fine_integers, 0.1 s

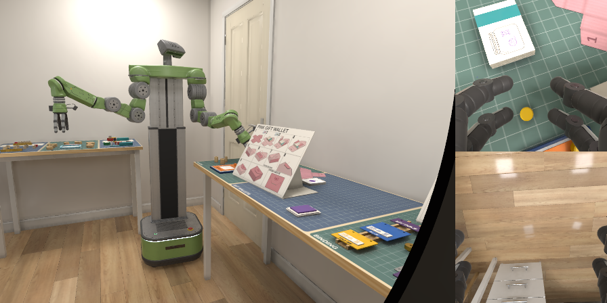R 269 -639 212, 0 0 -100, 100 6 0, 126, tips 18 -74 147, 18 74 147, -18 74 147, -18 -74 147. L 622 421 83, 15 55 -82, 96 -26 1, 36, tips 18 26 147, 18 -26 147, -18 -26 147, -18 26 147. Base. Camera 2101 -257 376, -93 32 -17, 32 95 1
26950,-63912,21195,21488,22908,5,12610,1842,-7384,14667,1842,7366,14673,-1842,7366,14673,-1842,-7367,14673,62153,42059,8311,-21428,-16381,-6759,3573,1842,2594,14655,1842,-2579,14667,-1842,-2633,14677,-1842,2612,14663,0,0,0

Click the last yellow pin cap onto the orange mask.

26939,-63942,21183,21483,22905,-4,12610,1842,-7381,14669,1842,7362,14675,-1842,7362,14675,-1842,-7362,14675,61987,42301,8388,-21325,-16445,-6713,3595,1842,2654,14648,1842,-2591,14661,-1842,-2644,14671,-1842,2626,14657,0,-1,0
